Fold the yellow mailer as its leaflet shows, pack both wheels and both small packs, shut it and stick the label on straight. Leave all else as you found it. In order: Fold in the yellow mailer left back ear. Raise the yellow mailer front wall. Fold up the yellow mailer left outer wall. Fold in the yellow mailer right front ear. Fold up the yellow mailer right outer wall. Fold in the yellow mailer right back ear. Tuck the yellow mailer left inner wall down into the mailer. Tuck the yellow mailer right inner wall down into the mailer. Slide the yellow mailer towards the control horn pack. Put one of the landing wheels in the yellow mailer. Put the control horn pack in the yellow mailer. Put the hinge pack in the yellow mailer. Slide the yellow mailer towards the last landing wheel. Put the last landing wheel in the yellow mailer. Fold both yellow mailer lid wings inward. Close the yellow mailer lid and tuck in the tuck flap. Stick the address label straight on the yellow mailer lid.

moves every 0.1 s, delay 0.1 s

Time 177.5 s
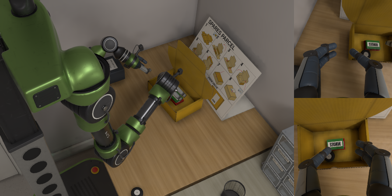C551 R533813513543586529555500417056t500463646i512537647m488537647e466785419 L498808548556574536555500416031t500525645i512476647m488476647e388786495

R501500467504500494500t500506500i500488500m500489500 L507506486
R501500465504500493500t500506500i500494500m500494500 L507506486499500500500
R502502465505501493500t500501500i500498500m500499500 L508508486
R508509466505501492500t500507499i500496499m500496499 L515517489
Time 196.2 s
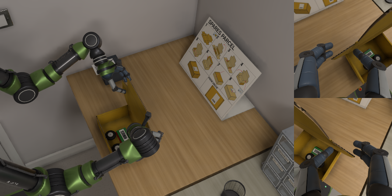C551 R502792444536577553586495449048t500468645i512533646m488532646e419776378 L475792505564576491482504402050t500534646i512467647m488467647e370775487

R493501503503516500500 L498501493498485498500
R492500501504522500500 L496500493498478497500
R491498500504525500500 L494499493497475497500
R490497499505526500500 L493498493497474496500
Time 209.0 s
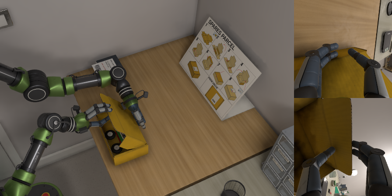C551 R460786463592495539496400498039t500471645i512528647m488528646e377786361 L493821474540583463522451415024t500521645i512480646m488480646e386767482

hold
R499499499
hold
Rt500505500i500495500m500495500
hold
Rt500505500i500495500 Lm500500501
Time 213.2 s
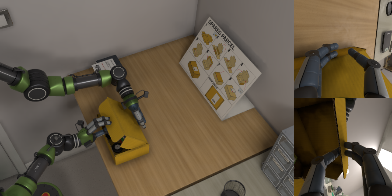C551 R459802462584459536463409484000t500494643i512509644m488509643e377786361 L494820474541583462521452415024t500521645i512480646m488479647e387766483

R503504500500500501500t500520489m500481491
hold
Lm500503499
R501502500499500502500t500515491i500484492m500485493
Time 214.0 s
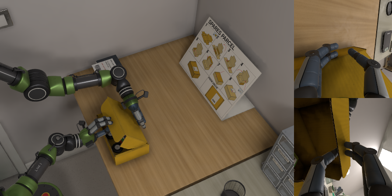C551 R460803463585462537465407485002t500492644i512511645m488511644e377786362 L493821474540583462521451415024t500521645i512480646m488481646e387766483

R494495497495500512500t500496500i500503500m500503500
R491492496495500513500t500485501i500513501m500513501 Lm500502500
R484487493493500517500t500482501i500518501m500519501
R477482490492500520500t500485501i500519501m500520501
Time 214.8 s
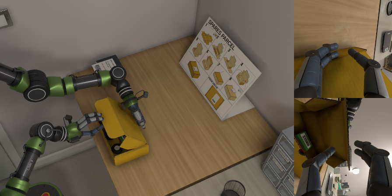C551 R449796458592501539501400501046t500472645i512535647m488535646e375786354 L493821474540583462522451415023t500521645i512480646m488482646e386767482

R505451504491499521500m500495500
R522445511492499520500
R538452517492500519500 Lm500499500
R547465520493500518500i500499500
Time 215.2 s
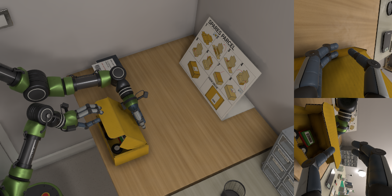C551 R451782459589526538524404510041t500471645i512529646m488529647e378786363 L493821474540583463522451415023t500521645i512480646m488481646e386767482

R538480516495500513500
R522490508497500507500
R507496502
hold
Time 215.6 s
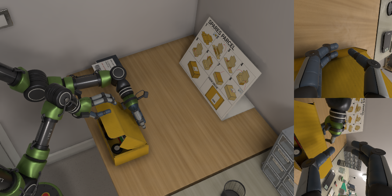C551 R462776464584540536537409516041t500471645i512529646m488529647e387784382 L493821474540583462522451415024t500521645i512480646m488481646e386767482

hold
hold
R495510497
R490520494500499500500
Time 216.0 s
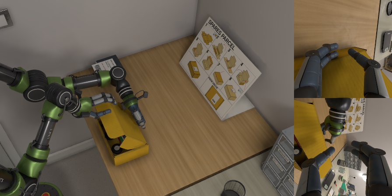C551 R462776464584540536537409516041t500471645i512529646m488529647e388784382 L493821474540583463522451415024t500521645i512480646m488480646e386767482

R485529491
R485532491
R488534493500500501500
R492535495499500502500
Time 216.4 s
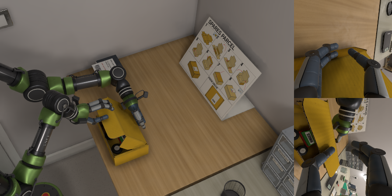C551 R458785461584540536537409516040t500471645i512528646m488529647e384785376 L493821474540583463522451415024t500521645i512480646m488480646e386767482

R498536498498500504500t500499501
R502534501497499506500
R505535502497500508500t500497501
R505534502496500508500t500496501
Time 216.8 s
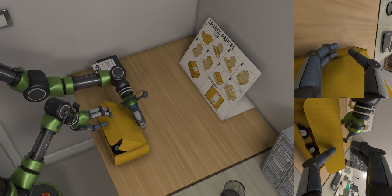C551 R457797461581546536542411519038t500473645i512528646m488529647e383786373 L493821474541583463522451415024t500521645i512480646m488480646e386767482

R502535500497500508500t500495501
R499535499496500508500
R497534498496500510500t500495501
R496530498495500512500
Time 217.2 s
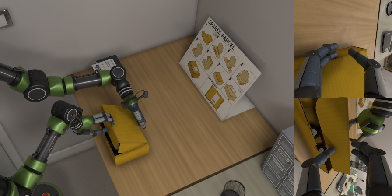C551 R458807461577554534549416522041t500470645i512529646m488529647e383786373 L493821474540583463522451415024t500521645i512480646m488480646e386767482

R497521499496500510500
hold
Rt500504500i500498500m500497500
Rt500507498i500496499m500495499
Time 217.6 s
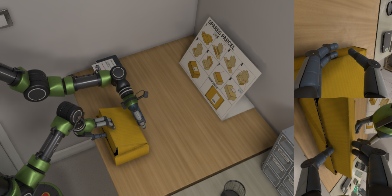C551 R456814460572563531557422525045t500467646i512529646m488529647e384785375 L493821474540583463522452415024t500521645i512480646m488480646e386767482

hold
Ri500495499
Rm500495499
Rt500504500
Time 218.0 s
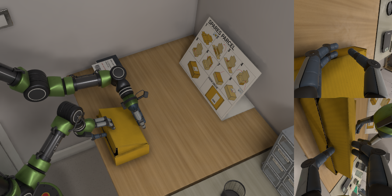C551 R456814460571563531558422525040t500471645i512528646m488528646e385785375 L493821474540583463521452415024t500521645i512480646m488480646e386767482

R499501499499500503500 Lm500501500
R496505498496500509500 Lm500501501
R493510496494500514500
R491514496493500515500m500496499
R491518496494500512500t500503500i500496500m500495500 Lm500501500
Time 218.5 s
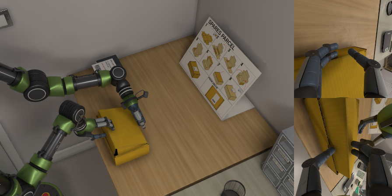C551 R456815460567569529563427527038t500472645i512527646m488527646e386785377 L493821474540583463522452415024t500521645i512480646m488480647e386767482

R493519497496500508500t500497501i500502501m500502501
R495520497498500505500i500503501m500503501 Lm500500499
R496516498
R498511499i500502500m500502500
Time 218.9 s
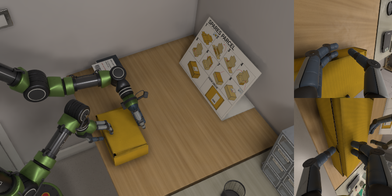C551 R453821459559577525570436531038t500472646i512528647m488528647e388785379 L493821474540583463522451415023t500521645i512480646m488481647e386767482

Lm500499500
hold
hold
R499499500i500499500m500499500
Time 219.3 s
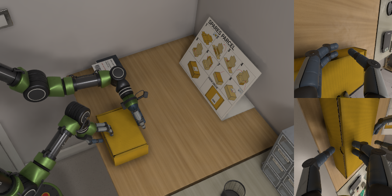C551 R453824459558578525571437531042t500471646i512530647m488530647e387785378 L493821474540583463522451415024t500521645i512480646m488480647e386767482

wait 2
Rm500498500
hold
R500500499i500498501
R500502499 L498500499
R499505499i500498500
R499506499 L498501499
R499505499m500498499
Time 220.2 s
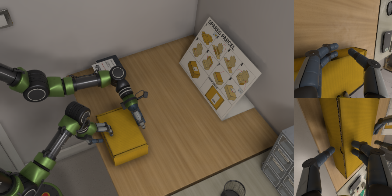C551 R453824459558578525571437531041t500471646i512529647m488529647e387785378 L493821474540583463522451415024t500521645i512480646m488480647e386767482

hold
hold
hold
R501487499504500493500t500506499m500500501 L500478507501500500500t500505500i500495500m500494500
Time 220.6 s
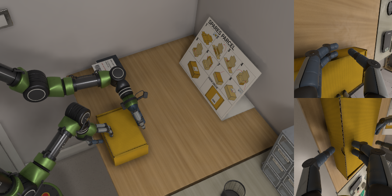C551 R453825459558578525571437531041t500471646i512529647m488529646e387785378 L493821474540583463522451415024t500521645i512480646m488480647e386767482

R502474499507502488500t500506500i500499500 L498460516503500499500m500493500
R506468496511506489500m500501500 L483454529509501497500i500495500
R510472492512511495500i500499500m500499500 L463464539516503495500m500498500
R515479489514514502500t500505498i500494498m500494498 L446479546522505493500
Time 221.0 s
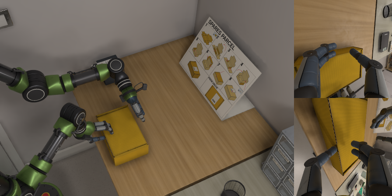C551 R455817458566569529566428521035t500476646i512528647m488529647e384786374 L489810481542585469520458412034t500526645i512475646m488474647e381770483

R517484488514516506500t500505498i500494499m500494499 L438487550525506491500m500501500
R519486487515517508500t500505498i500494499m500495499 L434492551526507491500
R519487487515517509500t500504499i500496500m500496500 L432493551527507491500
R519487486515517509500t500498502i500499501m500499501 L432494551527507491500
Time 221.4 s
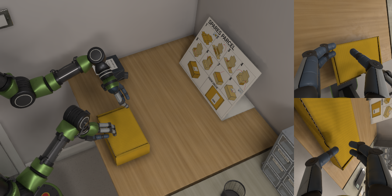C551 R460813454566570528573432498023t500482644i512521646m488523646e385786373 L470806498550586489510482402034t500526645i512475646m488475647e365779481

R518487486515517509500t500498501 L431494551527507491500
R518486486514517509500t500510497i500491498m500491498 L431495552528507491500
R518487487514517509500t500499500i500498500m500498500 L431495552528507492500
R519486487515517509500t500505499i500495499m500495499 L432495552528507492500
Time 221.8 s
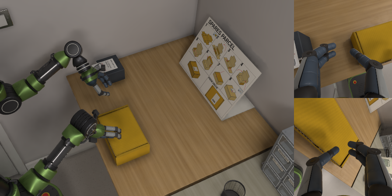C551 R465809450564572527577440476016t500485643i512518646m488519646e386786372 L451804513558581508504507400034t500526645i512475646m488475647e353783478

R519487487516517510500t500493502i500503501m500502501 L433496551529508492500
R522486487518517515500 L439502548533511492500
R524486489521517521500 L445509543538515493500
R527486490524516527500 L456516536543518495500
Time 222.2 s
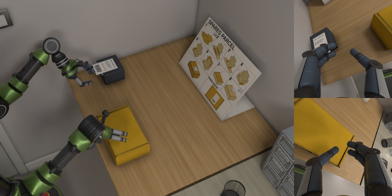C551 R472805447560575528577457452022t500480645i512519646m488519646e388785372 L431803529567569527497539408034t500526645i512475646m488475647e340786472

R528486492526515530500 L465521531545520497500
R529487493527514532500 L472524526546520498500
R529488493527513532500 L476526523546520499500
R529489493527513532500 L480528522546520497500
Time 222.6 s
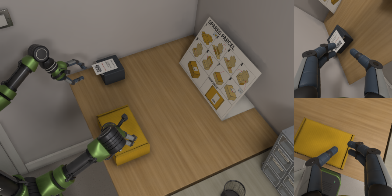C551 R481801445536582544573505432023t500479645i512520646m488519646e400783374 L419810541578547541482581444034t500526645i512475646m488475647e328786460

R527490492525512530500 L487531523545518493500
R521492494520509523500 L502534523542513484500
R514495495514506516500 L515535522536507476500
R507498497 L515527516524503479500
